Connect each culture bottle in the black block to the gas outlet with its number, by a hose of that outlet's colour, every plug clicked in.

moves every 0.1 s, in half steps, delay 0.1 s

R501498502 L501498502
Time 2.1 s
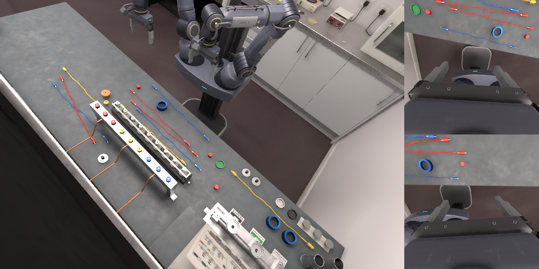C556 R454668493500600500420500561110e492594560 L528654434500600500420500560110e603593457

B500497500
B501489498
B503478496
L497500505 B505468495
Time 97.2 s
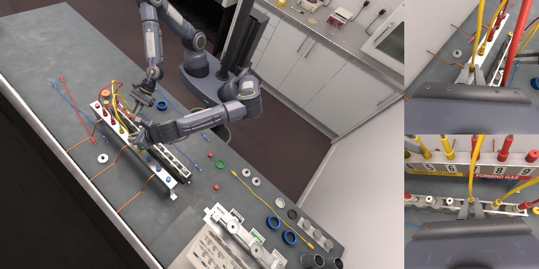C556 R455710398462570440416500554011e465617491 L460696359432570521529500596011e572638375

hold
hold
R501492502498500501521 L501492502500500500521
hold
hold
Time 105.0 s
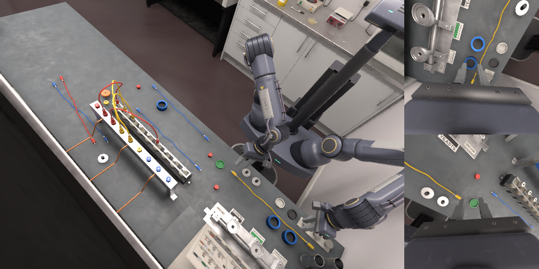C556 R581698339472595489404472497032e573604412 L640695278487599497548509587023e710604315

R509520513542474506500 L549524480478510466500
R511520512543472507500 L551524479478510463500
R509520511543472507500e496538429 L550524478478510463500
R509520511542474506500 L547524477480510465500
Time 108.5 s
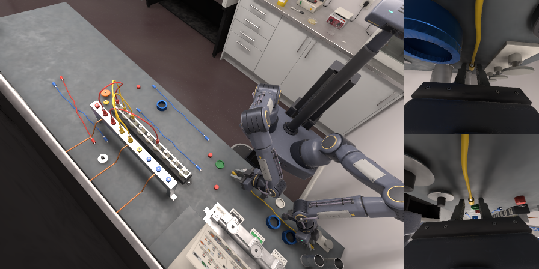C556 R586735344449571549431500428032e578642360 L670735263551571450570500572023e685629288

R500500503
hold
hold
hold
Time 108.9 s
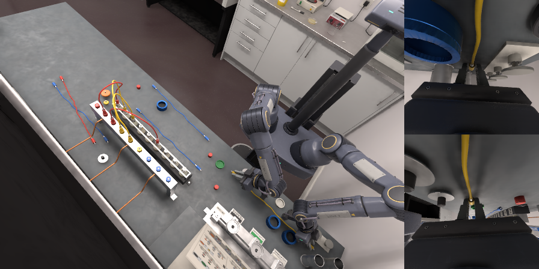C556 R586735344449570549431500428012e578642360 L670735263551571451570500572012e685629288

hold
hold
R501492502496500495500 L497492503503500503500
R503484500492500494500 L495484504507500508500
R506470498485500486500 L495470510515500514500
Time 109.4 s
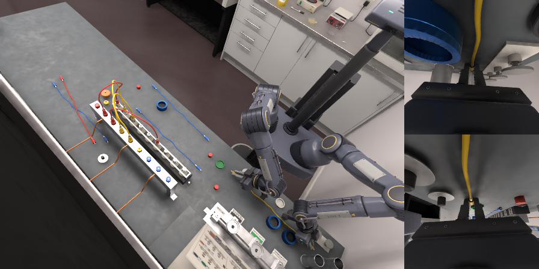C556 R586735344450572548431500428011e578641361 L669735263550571451570500572011e685629288

R510458494479500479500 L492456512520500520500
R515446487473502473500e456450565 L486444518527498527500
R520440483469502468500 L480440523531498532500
R523434480467500465500 L476434524533500535500
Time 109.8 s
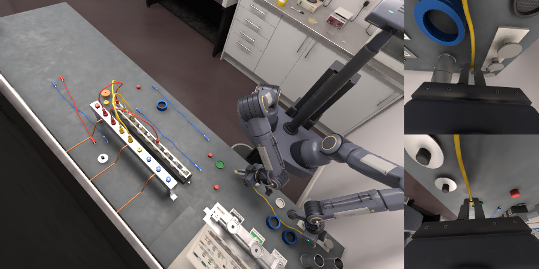C556 R589725341463586535430499428011e569630374 L667725266537586465569500572011e700616299

R523434480465502464500 L471432528535500536500
R518442484466508471500 L465438530530498535500
R508450488467516478500 L457446533526496533500
R497460497468524488500 L448458535522492528500
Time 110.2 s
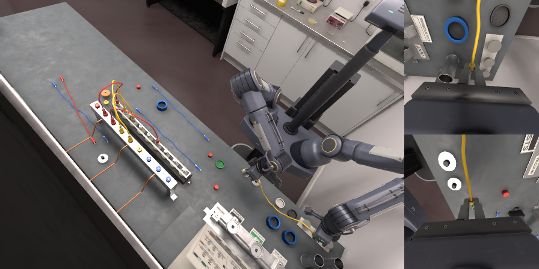C556 R593712337485598512427498431011e563620392 L660711271513598486569501573011e710608310

R486470505471534494500 L441466539517490525500e510498505
R481476509470540497500e497470566 L436468543516488524500
R478480511472542498500 L436472543514488522500
R477478513472544501500 L431472542514488522500
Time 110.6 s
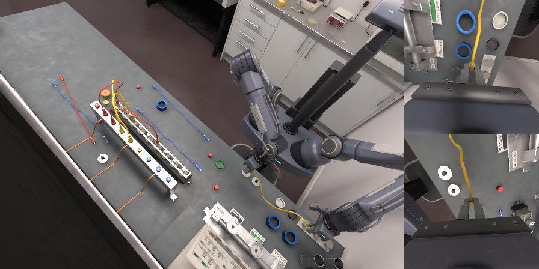C556 R590706337490599495414489449011e563615403 L649705278497600498564503577011e711607311

R477478510472542501500 L432470541513488523500
R477478510472542501500 L434470543513486523500
R475478511473542500500 L435470541511488522500
R474476513473542500500 L434470540514488522500
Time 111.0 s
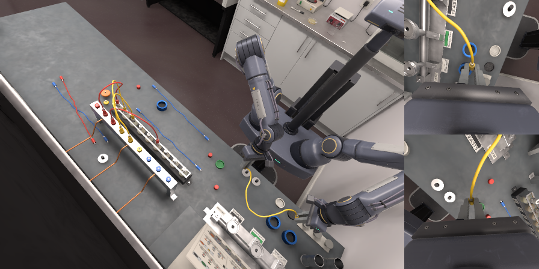C556 R585702339486597478403482482011e567607415 L635699287481598507555505583011e710607312

R475476514473544500500 L432470541514488522500
R477478513472544501500 L434470540513486523500
R475476511472542501500 L434470540513486523500
R474476513472542501500 L434468540513488523500
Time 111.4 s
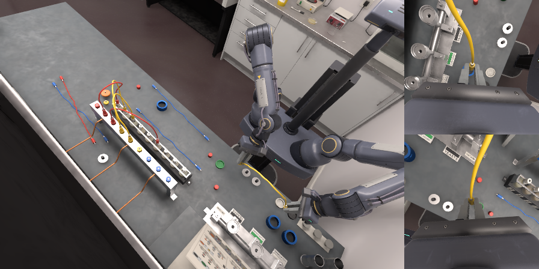C556 R580697341477591465403482517011e575601425 L620693295464592513546505589011e709607311

R472476514473544500500 L434468540513488523500e492508485
R474476515472544501500 L434468540513488523500e492508485
R475476514472542501500 L435468538513488521500e488508486
R478478514474540501500 L441470536512488519500
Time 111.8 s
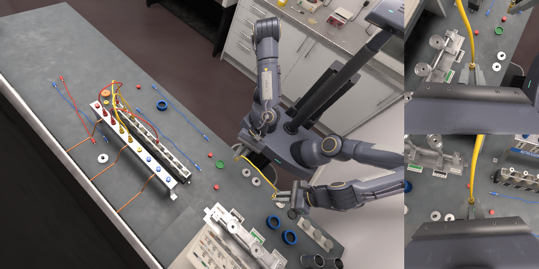C556 R574692344464582456414488549011e581598431 L606686303448584518537503593011e707608309

R479480513479534500500 L450474531510490518500
R485486510484526500500 L465482523508492515500
R490490506489516499500 L478488514505496509500
L491492508
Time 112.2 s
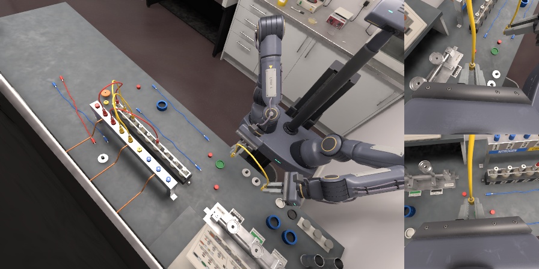C556 R570688346452575454429498570011e584597434 L595681309437575519529500596011e705609307

hold
hold
L501500502
hold
R501498502500502500500 B500495500
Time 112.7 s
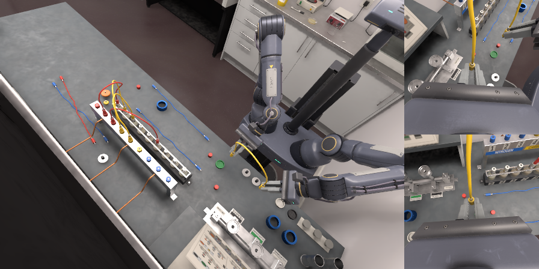C556 R569688346451574454431499572011e585596434 L594680310436574520529500596011e704609307

B500486500
B500476500
B500466500
B500457500
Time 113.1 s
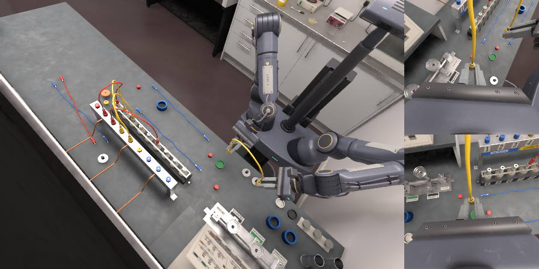C556 R564688351451574455432499573011e581597437 L588680315436574520529500596011e700609310

B500450500
B500443500
B500439500
B500434500
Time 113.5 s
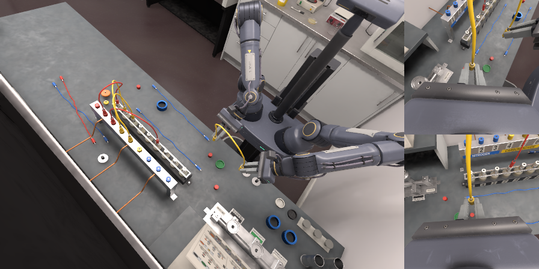C556 R547688366451574455432499573011e566597452 L572680330436574520529500596011e685609325

B500432500
R500500503 B500431499
B500430499
B500431500
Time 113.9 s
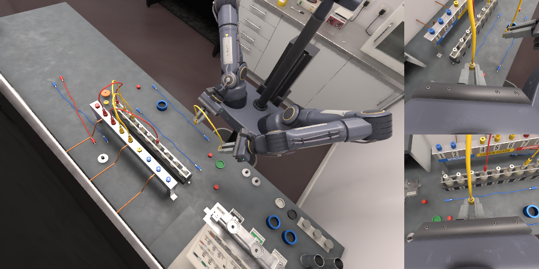C556 R523688389451574455432499573011e539597476 L548680352436574520529500596011e658609349

B500436500
B500441500
B500449500
B500454500
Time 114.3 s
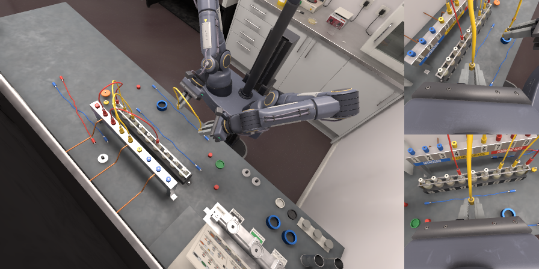C556 R504688406451574454432499573011e520597494 L529680370436574520529500596011e639609367

B500463500
B500472500
B500483500
B500493500
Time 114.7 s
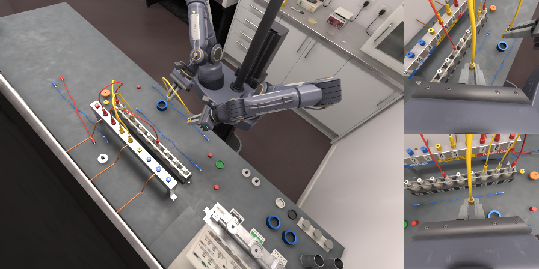C556 R495688415451574454432500573011e512597501 L519680378436574520529500596011e631609374

hold
hold
hold
hold
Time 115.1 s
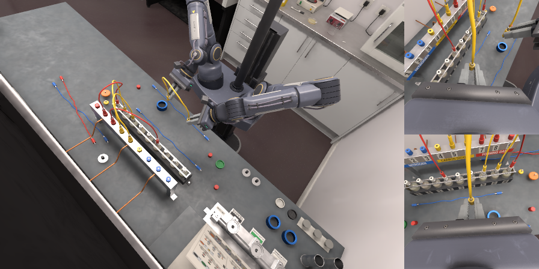C556 R495688415451574455432499573011e511597502 L520680378436574520529500596011e630609375

hold
hold
hold
R493498492 L493498492
R481498482 L480498480
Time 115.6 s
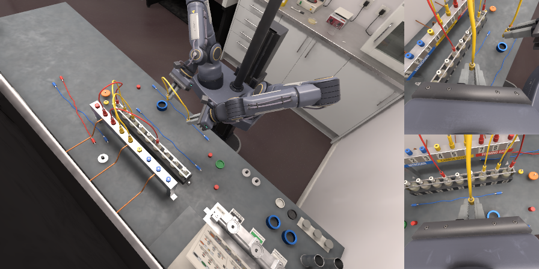C556 R495688415451574455432499573011e511597502 L519680379436574520529500596011e630609375

R465500464 L461500462
R458500449 L445502447
R464498447 L433502436
R476498449 L428504433
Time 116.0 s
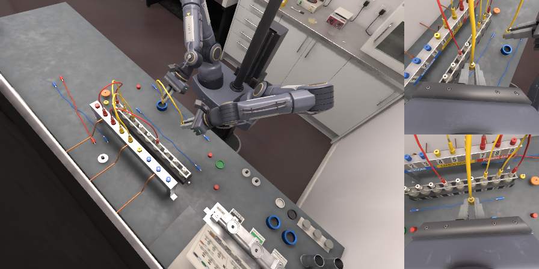C556 R488688408451574455432499573011e506599497 L512681371436574520529500596011e623614369

R497498460 L428506436500498503500
R512498468 L429508437
R519496473 L427510442
R520498474 L427510447
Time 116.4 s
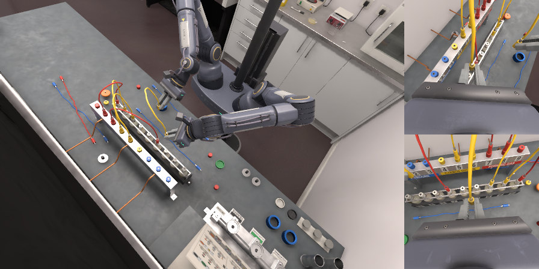C556 R486688398451574455432499573011e501601489 L496682356435573520529499596011e609623361

R517498480 L427512463
R515498484 L429514480
R511498491 L438518496
R507498496 L447520507
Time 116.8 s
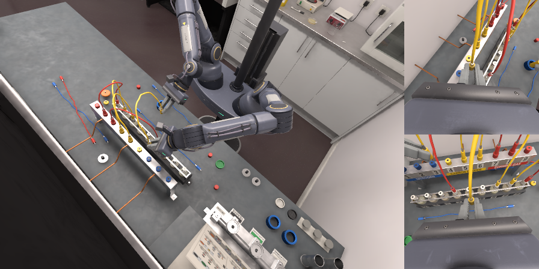C556 R489688393451574455432499573011e501602484 L480685348435573520529499596011e593633358

R504498499 L465518509
L478516509
L491512505
L497508503
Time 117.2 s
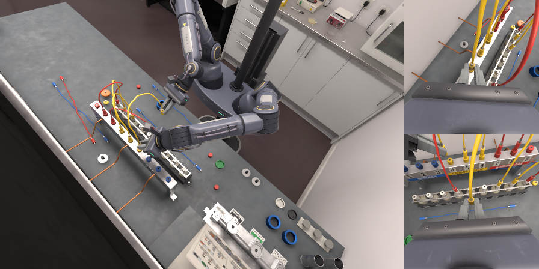C556 R490688392451574454432499573011e501602483 L472690349435573520529500596011e585637359

hold
hold
hold
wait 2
L503500503500500503500
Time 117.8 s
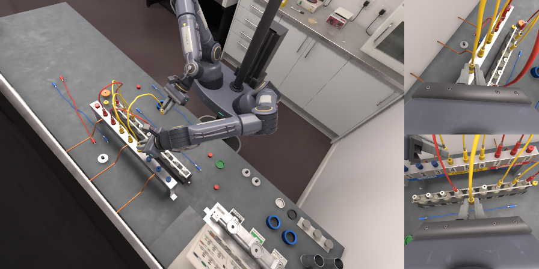C556 R490688392451574455432499573011e501602483 L471691349435573520529500596011e584638359

L503504503501500507500
L503508503501500507500
L501512504
L501518504
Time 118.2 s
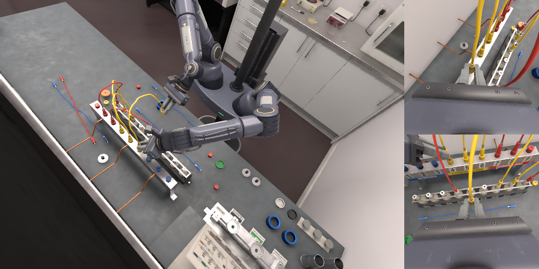C556 R490688392451574455432499573011e501602483 L471693349432571520529500596011e586639358

L503526500500500497500
L504532502500502494500
L506540500501502492500
L506548500
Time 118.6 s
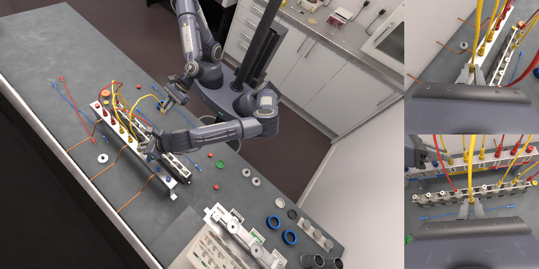C556 R491688393451574454432499573011e501602483 L471695349432570520529501596011e586640357

L506550500501500489500
L506546500
hold
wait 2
L506536500498500491500
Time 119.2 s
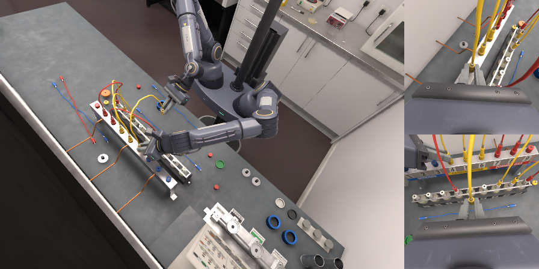C556 R491688393451574454432499573011e500603482 L471696349432570521529500596011e585641357

L504522502498500494500
L504508502499500496500
L503496503499500498500
L503494503500500500500
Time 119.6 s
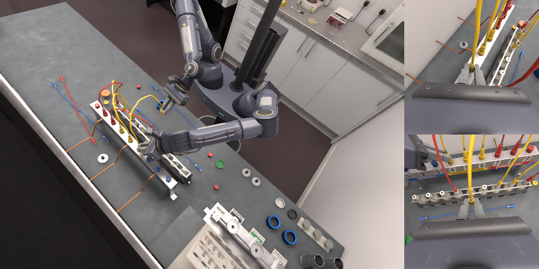C556 R490688392451574455432499573011e501603482 L471696349432570520529500596011e586640357

L503492503
hold
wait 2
L501492502498500501521
hold
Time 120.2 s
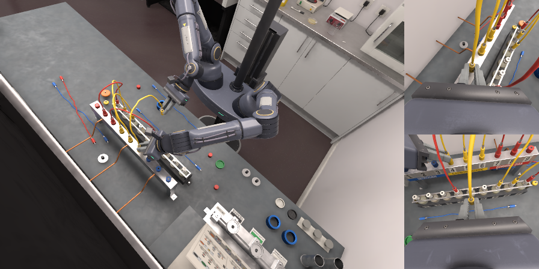C556 R490688392451574455432499573011e501602483 L471696349432570520529500596011e586640357

hold
hold
hold
hold
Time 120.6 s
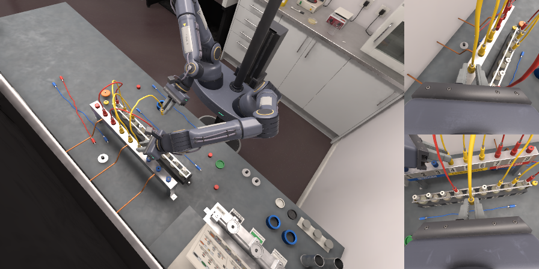C556 R490688392451574454432499573011e501602483 L471694349431570520529501596026e586639357

hold
hold
L504498502
L508494501
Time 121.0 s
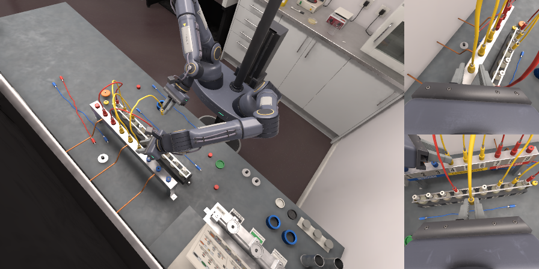C556 R490688392451574455432499573011e501602483 L471695349431570520529501596032e586640357

L517486498
L526478493
L539472484
L554470474e548492487
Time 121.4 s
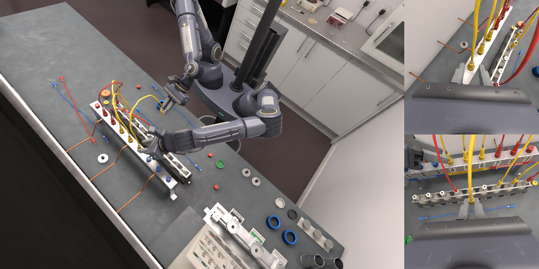C556 R490688392451574454432499573011e501602483 L475691348431570520529501596032e591637357

L567472465e559494485
L578474455e562492488
R503498500 L582474451
R504498499 L585476452
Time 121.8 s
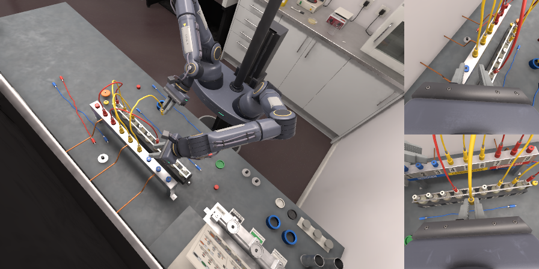C556 R490688392451574454432499573011e501603483 L488687341431570520528501596032e602635355

R515498490 L591480458
R528500478 L597482465
R545500460 L606484476
R560498447 L614486485
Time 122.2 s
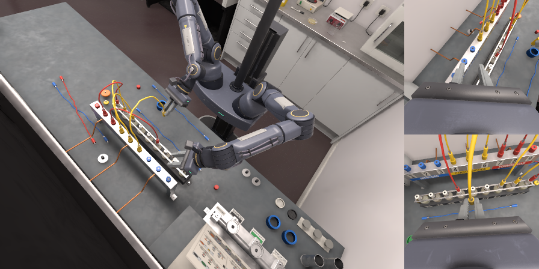C556 R493688389451574455432499573011e501603479 L507682331431570520528501596032e617632355

R572498437e508522418 L624488489
R575498434 L624488492502502499500
R567504433 L614490496
R554510431 L602492501
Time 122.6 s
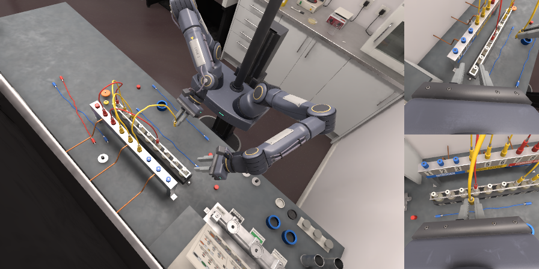C556 R509688375451574455432499573011e505608459 L536679328431570520529501596032e641626362

R534520433 L587492508
R510532435 L563494514
R491542436 L546496518e534492526
R480548438 L534498521
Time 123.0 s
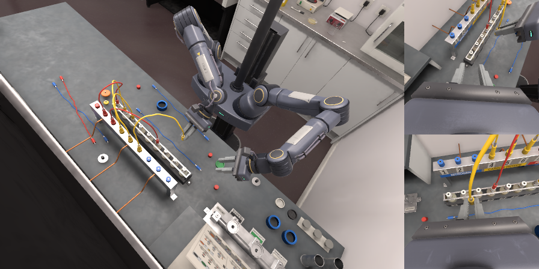C556 R515692361451574455432499573011e508614448 L551678329432570520529501596032e649623368

R478546445 L527500519
R480540459 L519498515
R485532474 L511498512
R491522487e494524484 L504498507
